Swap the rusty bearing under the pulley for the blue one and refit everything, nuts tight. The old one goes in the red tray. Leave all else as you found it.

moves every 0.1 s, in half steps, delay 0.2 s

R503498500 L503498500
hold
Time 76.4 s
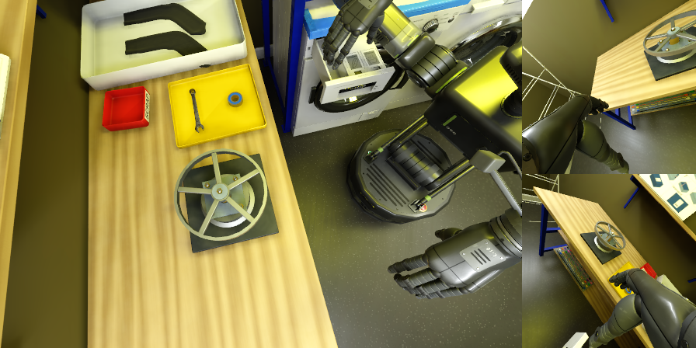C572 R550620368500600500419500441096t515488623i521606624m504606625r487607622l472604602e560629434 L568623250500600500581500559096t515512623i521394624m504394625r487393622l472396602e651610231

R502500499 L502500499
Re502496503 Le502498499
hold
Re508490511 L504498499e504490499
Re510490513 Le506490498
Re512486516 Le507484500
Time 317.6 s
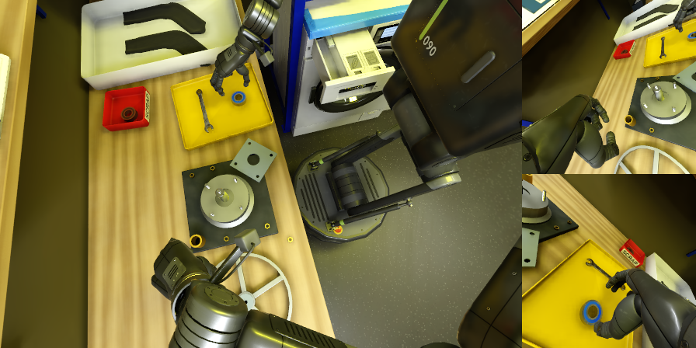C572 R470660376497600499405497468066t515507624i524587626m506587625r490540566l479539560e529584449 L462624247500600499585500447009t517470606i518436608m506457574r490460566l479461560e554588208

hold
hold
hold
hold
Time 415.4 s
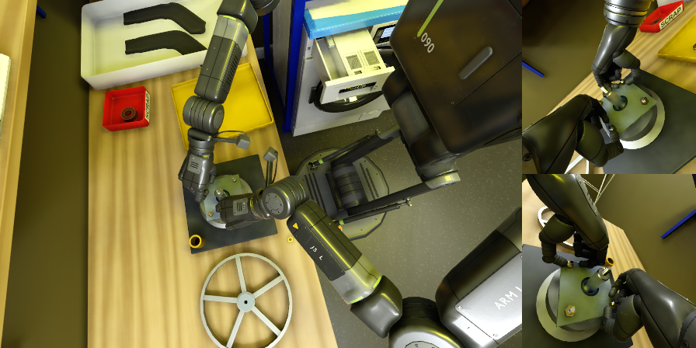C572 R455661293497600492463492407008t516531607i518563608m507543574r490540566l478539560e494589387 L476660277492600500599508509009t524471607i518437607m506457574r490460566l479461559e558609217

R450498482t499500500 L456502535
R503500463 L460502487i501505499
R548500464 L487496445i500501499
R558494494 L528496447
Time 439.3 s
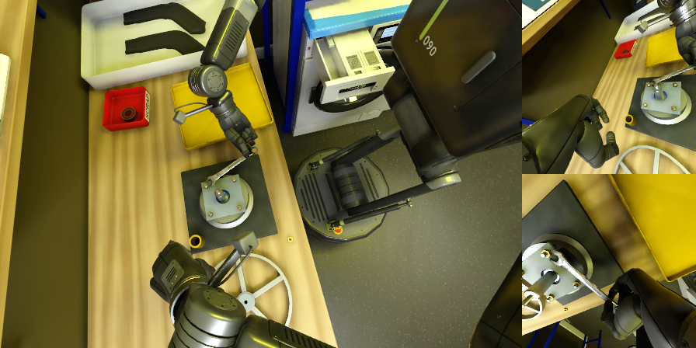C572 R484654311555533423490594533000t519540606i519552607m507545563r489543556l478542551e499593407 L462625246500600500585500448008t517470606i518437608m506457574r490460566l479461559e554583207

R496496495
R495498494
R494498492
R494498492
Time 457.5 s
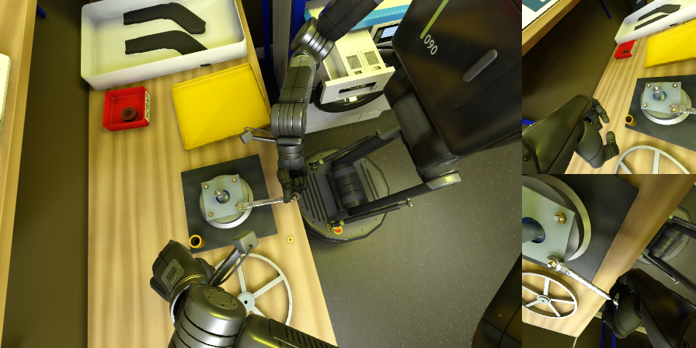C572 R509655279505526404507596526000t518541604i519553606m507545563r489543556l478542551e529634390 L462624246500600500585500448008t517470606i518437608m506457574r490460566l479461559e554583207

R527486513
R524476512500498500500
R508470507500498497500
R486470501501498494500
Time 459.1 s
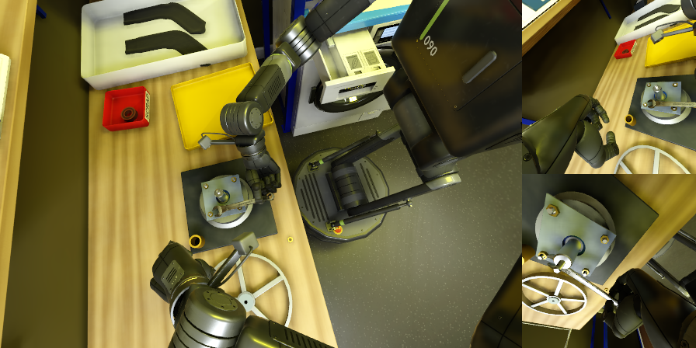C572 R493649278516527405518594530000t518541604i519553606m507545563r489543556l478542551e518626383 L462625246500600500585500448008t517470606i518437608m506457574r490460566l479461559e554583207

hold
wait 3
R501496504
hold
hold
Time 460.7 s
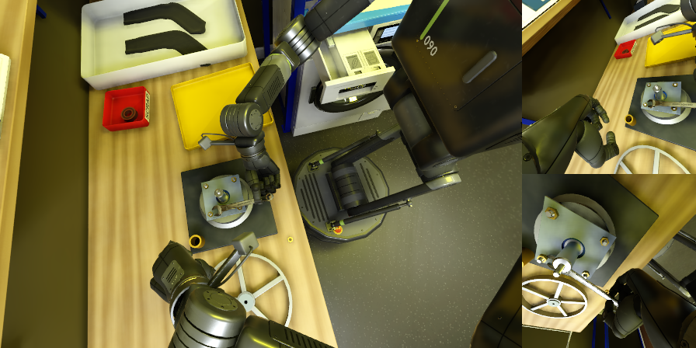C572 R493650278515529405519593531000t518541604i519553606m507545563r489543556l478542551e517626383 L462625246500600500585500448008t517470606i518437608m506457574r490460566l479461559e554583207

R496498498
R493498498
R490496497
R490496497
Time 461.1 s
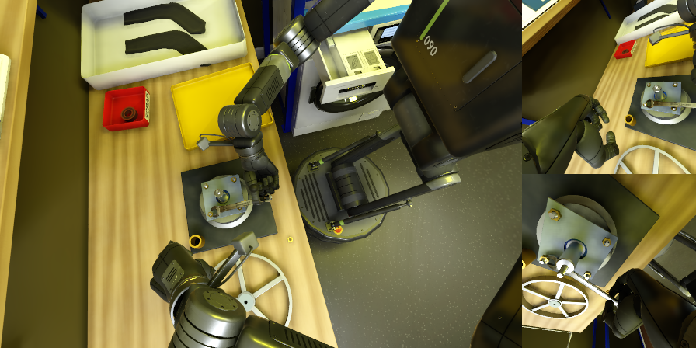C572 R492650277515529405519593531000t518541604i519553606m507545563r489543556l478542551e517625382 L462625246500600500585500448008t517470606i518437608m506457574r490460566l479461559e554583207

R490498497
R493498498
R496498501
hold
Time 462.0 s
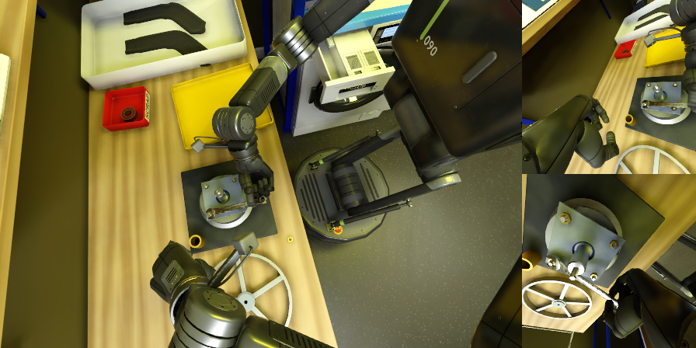C572 R489650276515529405519593531000t518541604i519553606m507545563r489543556l478542551e516624380 L462625246500600500585500448008t517470606i518437608m506457574r490460566l479461559e554583207

Re449444528
Re451440524
R501498502e454438519
Re457436512
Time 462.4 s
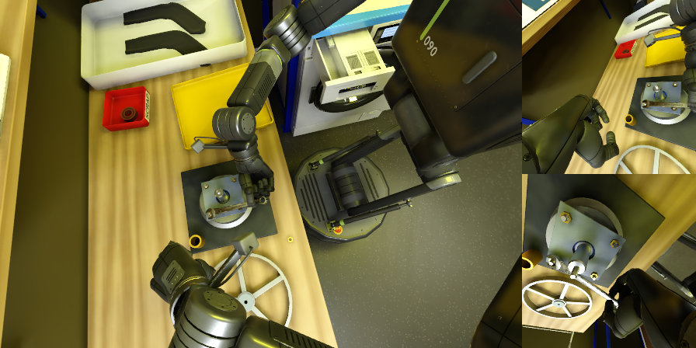C572 R489650276515529405519593531000t518541604i519553606m507545563r489543556l478542551e510618384 L462625246500600500585500448008t517470606i518437608m506457574r490460566l479461559e554583207

Re460436507
R502498503500500500500e464434505
Re466434498
Re469432495
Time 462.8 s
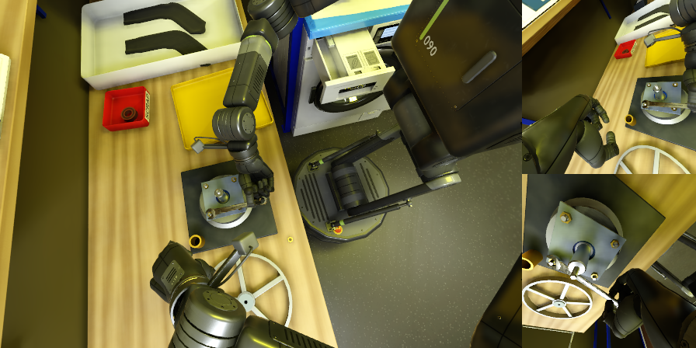C572 R489650275515529405519593531000t518541604i519553606m507545563r489543556l478542551e501605387 L462625246500600500585500448008t517470606i518437608m506457574r490460566l479461559e554583207

Re473432490
Re476432485
Re480434480
R501496502500502500500e485444479
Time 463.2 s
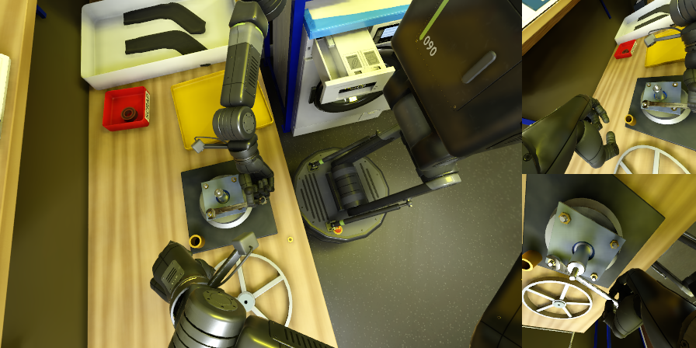C572 R489650276515529405519593531000t518541604i519553606m507545563r489543556l478542551e495592386 L462625246500600500585500448008t517470606i518437608m506457574r490460566l479461559e554583207

R500496497500506500500e491464484
R503496490500510500500
R505498484500516500500
R508496477500520500500e495460459
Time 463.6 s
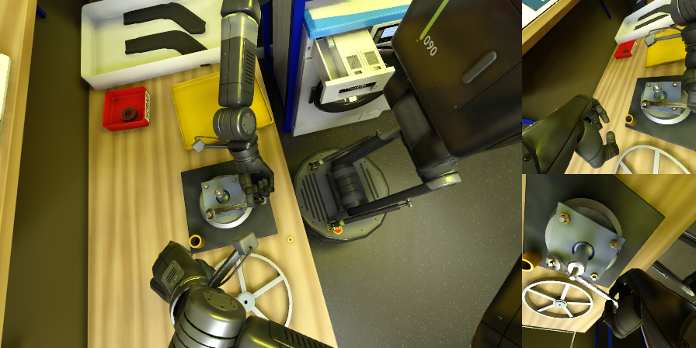C572 R489650275513528405520593531000t518541604i519553606m507545563r489543556l478542551e491581383 L462625246500600500585500448008t517470606i518437608m506457574r490460566l479461559e554583207

R508496474500522500500e494406422
R505496474500522500500e503380400
R501498474501524502500e516394394 Le498500501
R500496473501526502500
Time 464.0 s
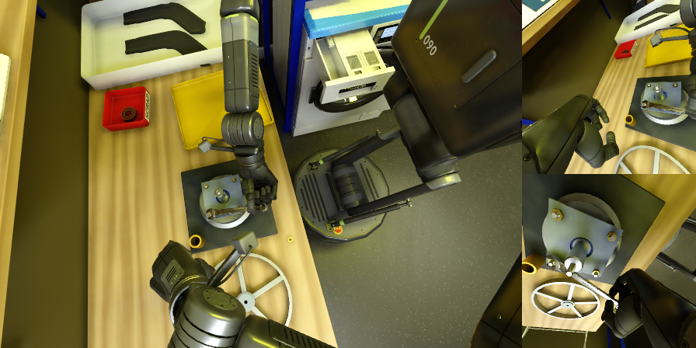C572 R489650271501528404524593528000t519541604i519553606m507545563r489543556l478542551e490572375 L461625246500600500585500448008t517470606i518437608m506457574r490460566l479461559e554583207

R498498474501526502500
R497496472500524500500
R494498472500524500500
R494496472498524501500
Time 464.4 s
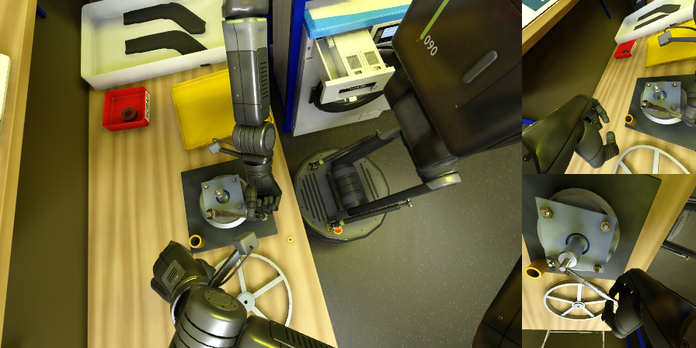C572 R488650267485529406528593524000t518541604i519553606m507545563r489543556l478542551e495554356 L462625246500600500585500448008t517470606i518437608m506457574r490460566l479461559e554583207

R491494472497524500500e526490451
R490494473496520498500e514502472
R491496482
hold
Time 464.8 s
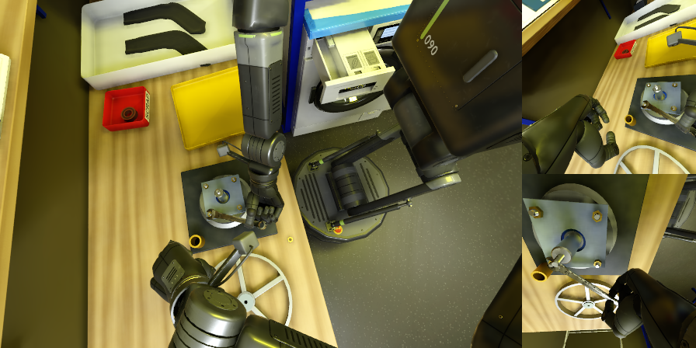C572 R486650262470529409531593519000t518541604i519553606m507545563r489543556l478542551e501549344 L462625246500600500585500448008t517470606i518437608m506457574r490460566l479461559e554583207

hold
R496496495
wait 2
R494496492500498500500
R493496488
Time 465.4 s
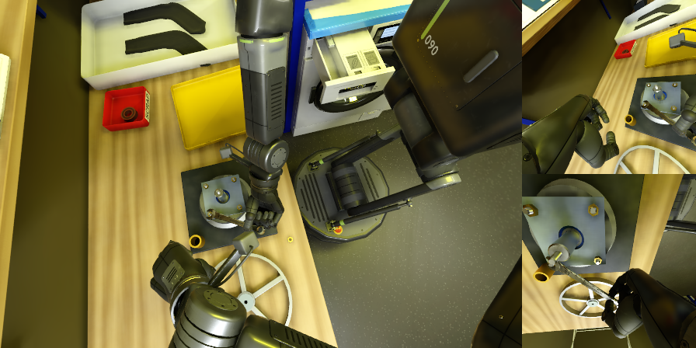C572 R485650260466528410533593517000t518541604i519553606m507545563r489543556l478542551e501549343 L462625246500600500585500448008t517470606i518437608m506457574r490460566l479461559e554583207

R491496484498496501500
R491496484497496500500
R491496484t503517493i507476475
R491496484
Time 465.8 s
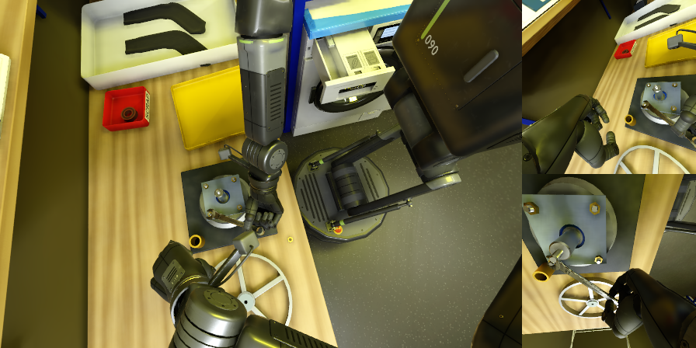C572 R485650260467529410533593518000t518542604i519553606m507545563r489543556l478542551e501550343 L462624246500600500585500448008t517470606i518437608m506457574r490460566l479461559e554583207

hold
hold
R493496490498494501500
R495496496498490501500
R498498501500486500500
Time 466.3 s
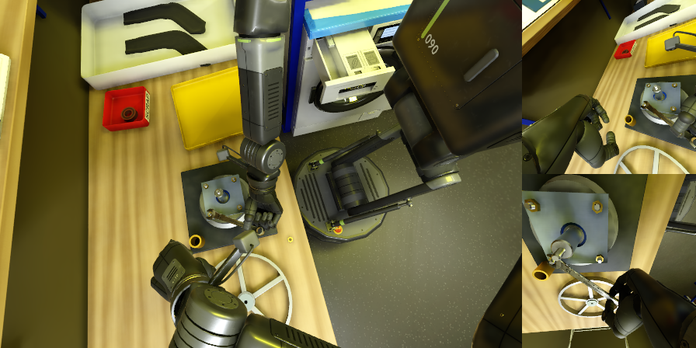C572 R485650260468529410534593518000t518542603i519553606m507545562r489543556l478542551e501551344 L462624247500600500585500448008t517470606i518437608m506457574r490460566l479461559e554583207

R502498509500484500500
R506498511500486500500
R513496510500490500500
R520496507
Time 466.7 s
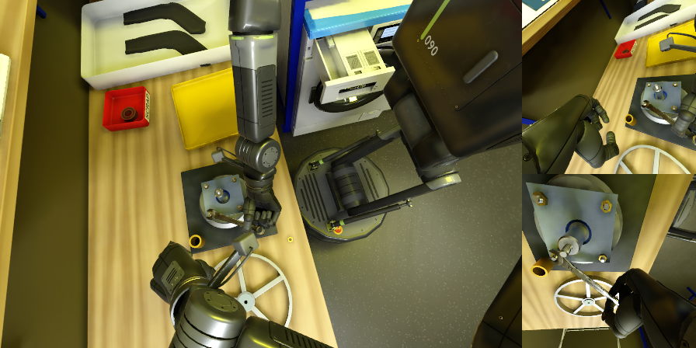C572 R485650260475529407532593520000t518542604i519552606m507545562r489543556l478542551e498553348 L462625246500600500585500448008t517470606i518437608m506457574r490460566l479461559e554583207

R525496504
R521498502
R512498503
R505498504
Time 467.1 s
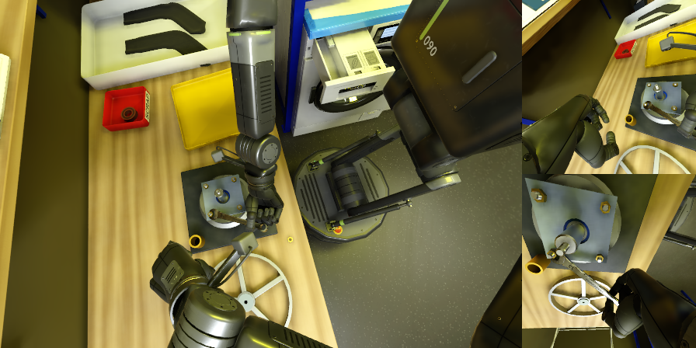C572 R488650261480528406531593522000t518542604i519552606m507545562r489543556l478542551e497553349 L461625246500600500585500448008t517470606i518437608m506457574r490460566l479461559e554583207

Rt503522483i505478482
hold
Rt504523482i506477481m500500501
Rt504524481i506477479
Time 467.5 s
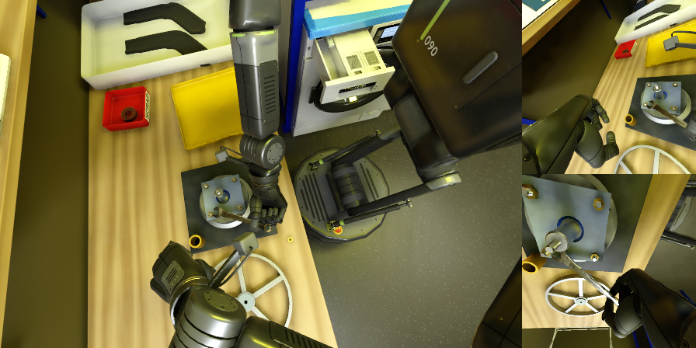C572 R490650261480528406531593522000t518542605i519551607m507545562r489543556l478542551e498552349 L462625246500600500585500448008t517470606i518437608m506457574r490460566l479461559e554583207

R502490503t504525480i506476478 Lt499506500i499494500
R504476502 Lt499511501i499489500
R509470506498496501500 Lt497514501i498486500
R515474514497490502500i506476477 Lt498509501
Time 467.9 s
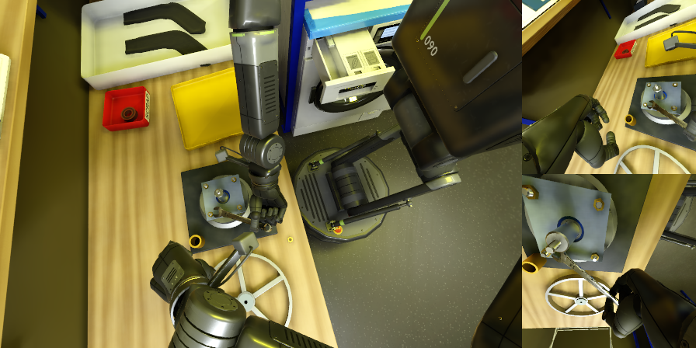C572 R490649261480529406531593522000t518542606i519551608m507545562r489543556l478542551e498552349 L462625246500600500585500448010t517471606i517435608m506457574r490460566l479461559e554583207

R524486529495480504500 Lt500504500
R533494541494472505500
R540504555493462508500
R550508565490452510500
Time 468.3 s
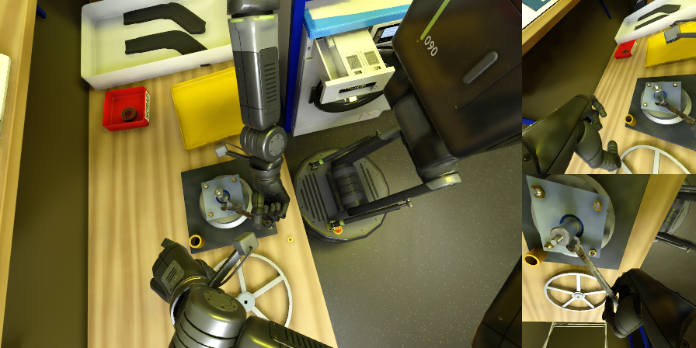C572 R492645262484527405529593522000t518542606i519551608m507545563r489543556l478542551e496549353 L462625246500600500585500448030t515484608i516422608m506457574r490460566l479461559e554583207

R552508566488450511500e471566609
R549508563490452510500e482568600
R532506561493458510500e491554586
R516502558497462510500e498542578
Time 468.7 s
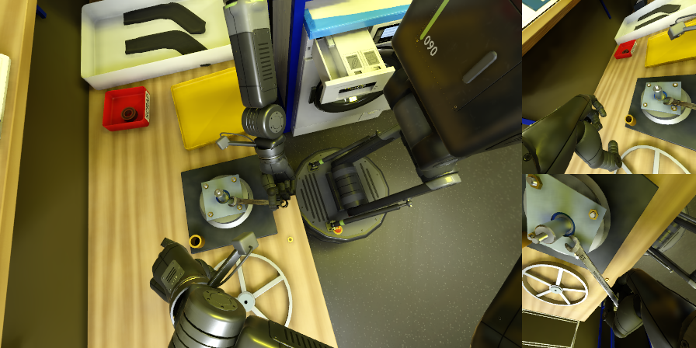C572 R503646275514521403516596523000t518542606i519551608m507545563r489543556l478542551e491557371 L462625246500600500585500448030t516484607i516421608m506457574r490460566l479461559e554583207

R497498560501466512500e502530570
R478496564505468514500e505512564
R462498573507466517500e505500551
R447492584510464520500e508490554
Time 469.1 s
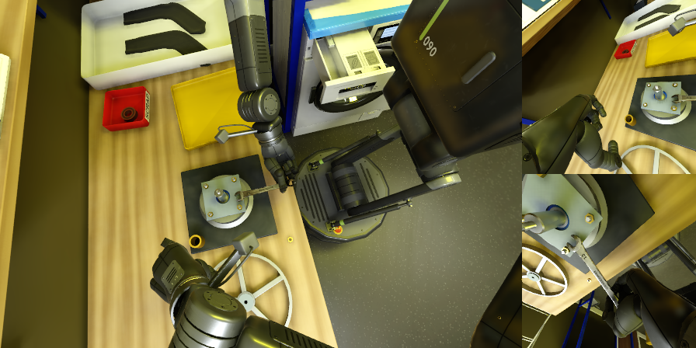C572 R507647286538520410502597523000t518542606i519551608m507545563r489543556l478542551e490566387 L462624246500600500585500448030t516484607i516421608m506457574r490460566l479461559e554583207

R441490591509462523500e509484553
R439490595511460524500e510478547
R437492596513458525500e509474536
R437492596515458526500t504525479
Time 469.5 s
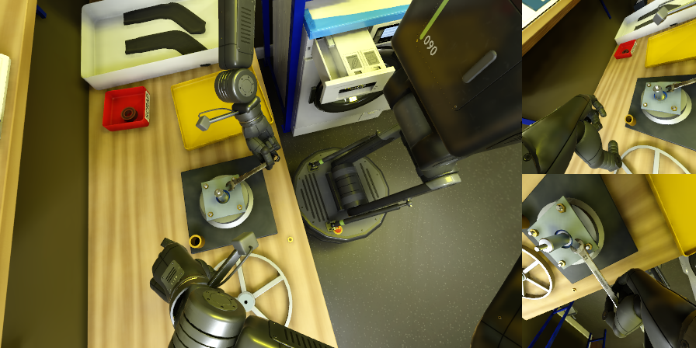C572 R498647303555532423483595527000t518542606i519551608m507545562r489543556l478542551e491564398 L462625246500600500585500448030t516484607i516421608m506457574r490460566l479461559e554583207

R439490595514458529500
R439488592514460532500
R437486589516460535500e512484533
R437486589519460539500
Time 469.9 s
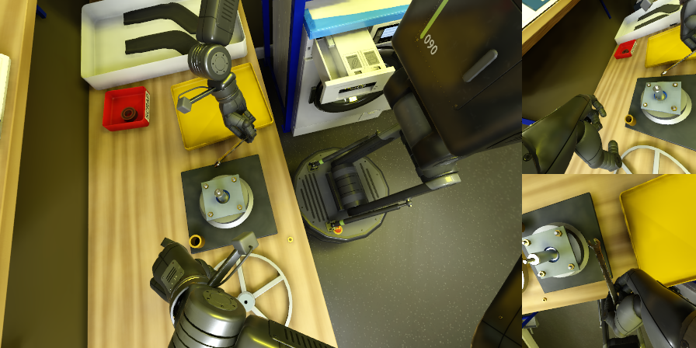C572 R486646323567549444459587527000t518542606i519551608m507545563r489543556l478542551e493560405 L461625246500600500585500448030t516484607i516421608m506457574r490460566l479461559e554583207

R436486585518462541500e516490538 L500500503500498500500
R440484577518464544500 L496506505503494500500
R444488572516466545500 L492518509507488500500
R446490568514468542500e519498539 L486530511509480498500
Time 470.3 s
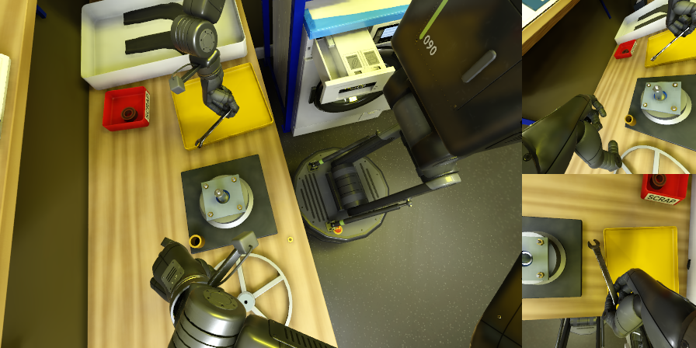C572 R473644342563571469432570521000t518542606i519551608m507545563r489543556l478542551e496556412 L461625246500600500585500448030t516484607i516421608m506457574r490460566l479461559e554583207

R444498566512468536500 L480540513512474499500
R443506567511468532500 L476546518516470498500
R443516567508466524500 L473550520516468498500
R444528566505466514500 L471550519516466498500
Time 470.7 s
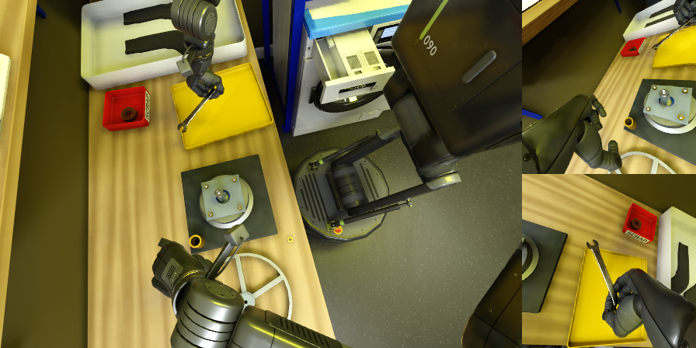C572 R460644357545589490412546508000t518542606i519551608m507545562r489543556l478542551e500556420 L458630248501600506591502459030t516484607i516421608m506457574r490460566l479461559e553586208

R445540563504466505500 L473552520516466498500
R447548559502466496500 L474550519516468498500
R454552552500468493500 L477550517514470499500
R462552543500474493500 L479548515514472499500
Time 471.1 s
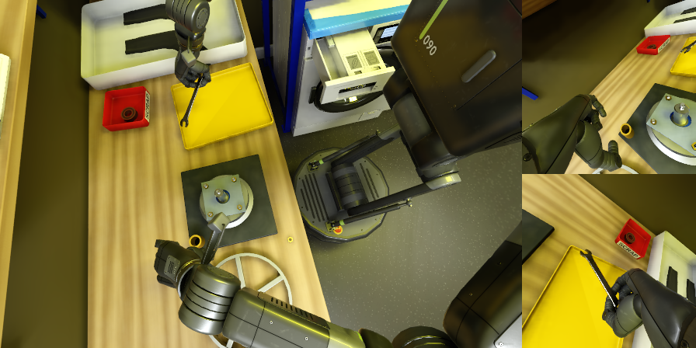C572 R448650370536593504408536489000t518542606i519551608m507545562r489543556l478542551e501560424 L452641253500598518598504481030t516484607i516421608m506457574r490460566l479461559e550592213

R473554530499480496500e488542474 L484552512512476499500
R483560520499486496500e486544468 L489560508509482498500
R490566510 L495560506504490499500
R498566504 L498546501e495516516
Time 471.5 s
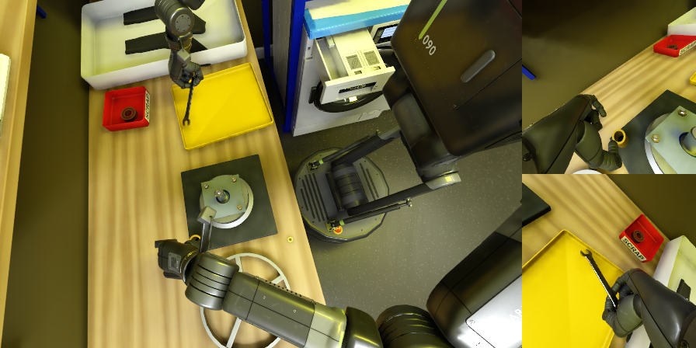C572 R440661380540591511413541472000t518542606i519551608m507545562r489543556l478542551e499569420 L447651256497596527600503501030t516484607i516421608m506457574r490460566l479461559e548598218

R503556500t502514491i503487490m500500501r500499501 L501528502501498502500e494506509
R504540499m500499502r500499502l501499501 L502512499e498502504
R502524499t502515490i503486489m500499503l501499502
R502510499t503519486i504482485
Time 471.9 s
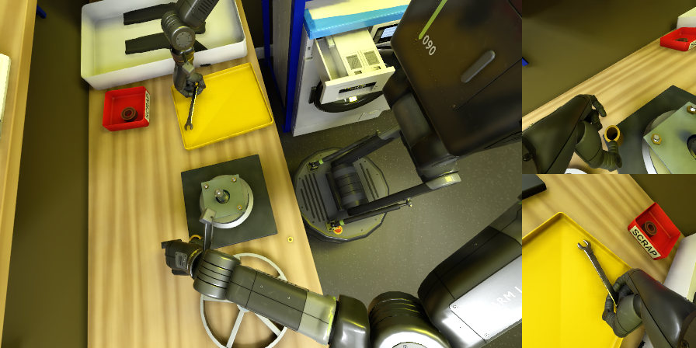C572 R438674381541590512415543469000t518542606i519551608m507545563r490543556l478542551e498578415 L446661257496595529600503505030t516484607i516421608m506457574r490460566l479461559e547602221

Rt504523483i505480482m500500501 L502498499
R503506498502498499500t504523482m500501499r500500499l500500499
Rt504523483
R504506499
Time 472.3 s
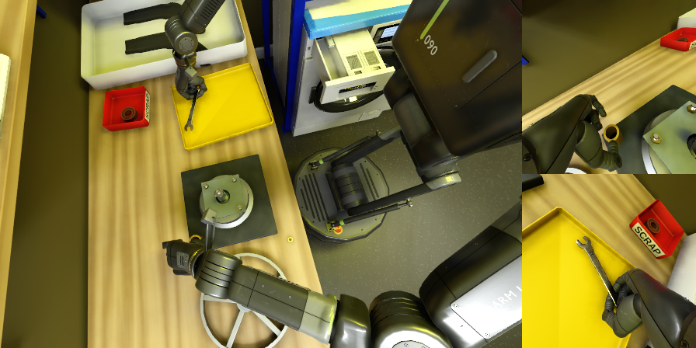C572 R438676381540591511414542469000t518542606i519550608m507544566r490542558l479541553e498580414 L447662257495595530600503506030t516484607i516421608m506457574r490460566l479461559e547602222

hold
Rl500501500
Rm500500499
Rt504523482
Ri505480481 L500498500
Rt504524482
Ri505479481
hold
Rt504523483i505480482
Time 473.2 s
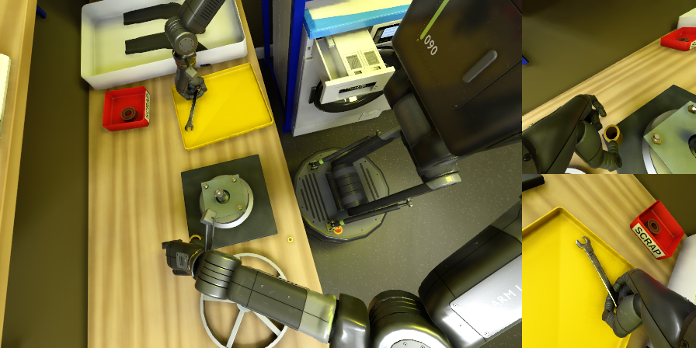C572 R438677381540591512414541469000t518542606i519550608m507545564r490542557l478542552e498580413 L446662257495595530600503506030t516484607i516421608m506457574r490460566l479461559e547602222

R500498500500500500500
hold
hold
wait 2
R503496500500500500500
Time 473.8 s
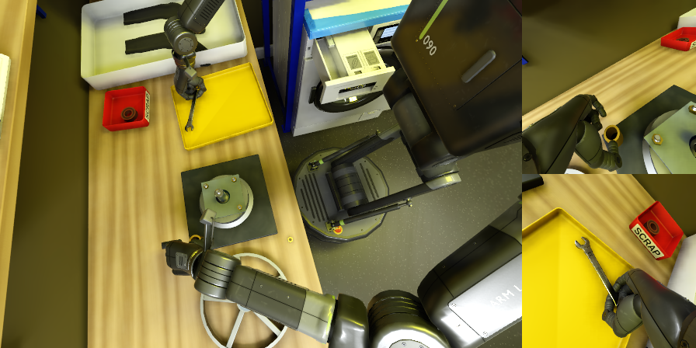C572 R438676381539591512414541469000t518542606i519550608m507545564r490542557l478542552e498580414 L446662257496595530600503506030t516484607i516421608m506457574r490460566l479461559e547602222

Rt504522483i505480482
Rt504521483i505481483
Ri505482483
Rt503520483
Rt502511489i503491489m500500502r500500502l501499501
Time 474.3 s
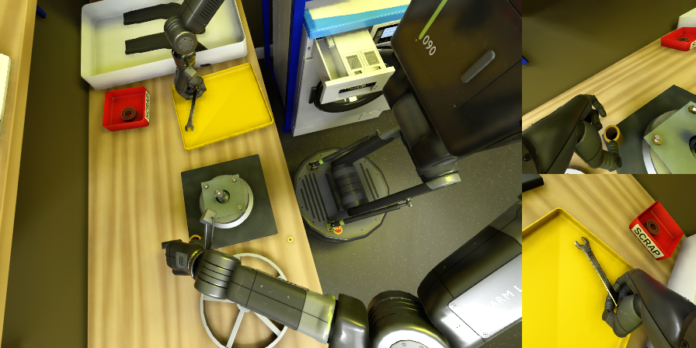C572 R438676381539591511414541469000t518542606i519551608m507545564r490542557l478542552e498580414 L446662257496595530600503506030t516484607i516421608m506457574r490460566l479461559e547602222

R502498499t500495498i500507497m500497505r500499504l501499502
Rt499482501i498519501m500497507r500498507l500499504
Rt499481503i498519503m499500508l500499503
Ri498517503m499501507r500499505
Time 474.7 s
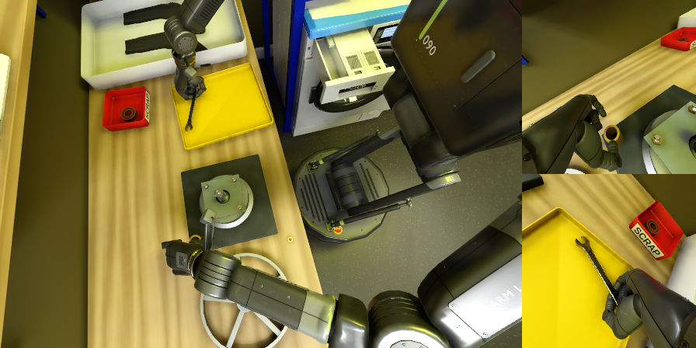C572 R438676381539591512414541469000t518540603i519554605m507543567r490541560l478541554e498580414 L446662257496595530600503506030t516484607i516421608m506457574r490460566l479461559e547602222

Rm499502506r500500502l500500502
Rt500499500i499507501m500501504
Rt500501500i499505501l501500502
Ri499504501
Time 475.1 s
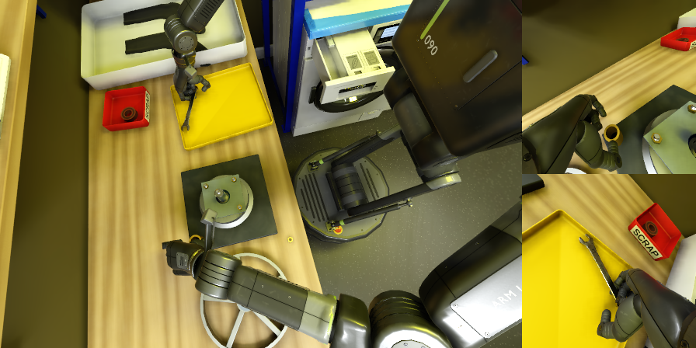C572 R438675381539592511414540469018t517523606i518568607m506543574r490540566l478540557e498579414 L446662257495595530600503506030t516484607i516421608m506457574r490460566l479461559e547602222

Rt500501500i499503501
Rt500501500l500499501
Ri499502501m500500501
hold
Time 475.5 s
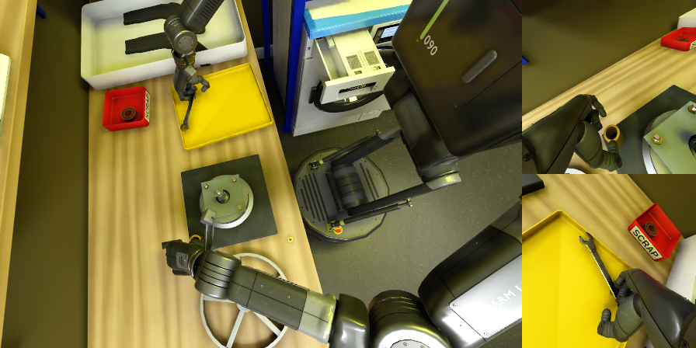C572 R437675381538592511414540469017t517525606i517569608m506544575r490540566l479540558e498579414 L446662257495595530600503506030t516484607i516421608m506457574r490460566l479461559e547602222

Rt500501500m501500500
Ri499502500m501500500
Ri499501500m500501500
Rm499500500
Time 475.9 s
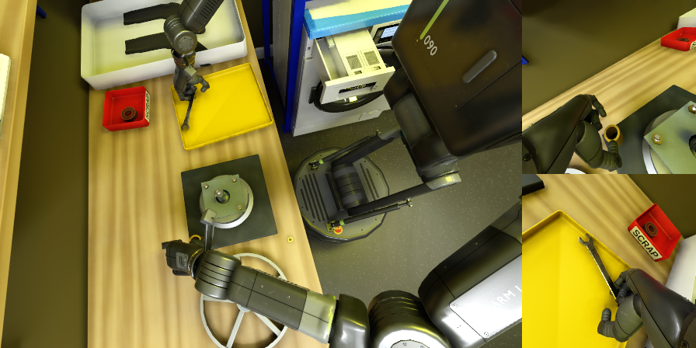C572 R437675381538592511414540468016t517525606i517568608m507544575r490540566l478539559e498579414 L446662257495595530600503506030t516484607i516421608m506457574r490460566l479461559e547602222

hold
Ri499501500
hold
R510508503502500496500
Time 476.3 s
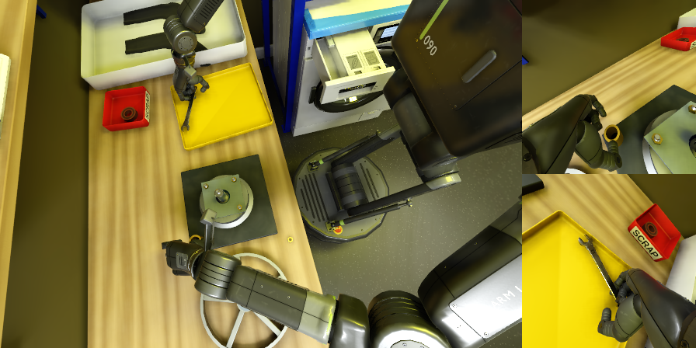C572 R437675381538592511414540468015t517526606i517568608m506544574r490540566l478539559e498579414 L446662257495595530600503506030t516484607i516421608m506457574r490460566l479461559e547602222

R512512503
hold
R512508503
R507502502502500493500i499500500
R503492500
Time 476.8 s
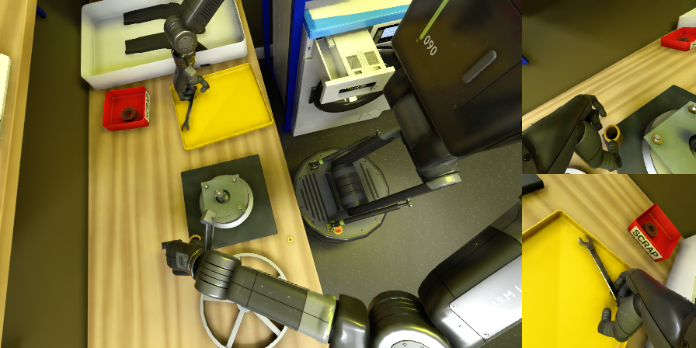C572 R437675381538592511414540469015t517526606i517568608m506544574r490540566l478539559e498579414 L446662257495595530600503506030t516484607i516421608m506457574r490460566l479461559e547602222

R500474500
R502454499
R502448499i500498499 L503496500
R503458498
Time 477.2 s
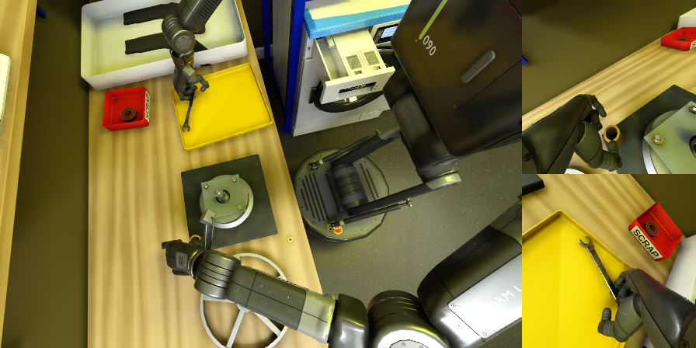C572 R437674381540591512415542469015t517526606i517569609m506543574r490540566l478539559e498579414 L446662257496595530600503506030t516484607i516421608m506457574r490460566l479461559e547602222

R502474499
Ri500498499
hold
R502496499i500497498
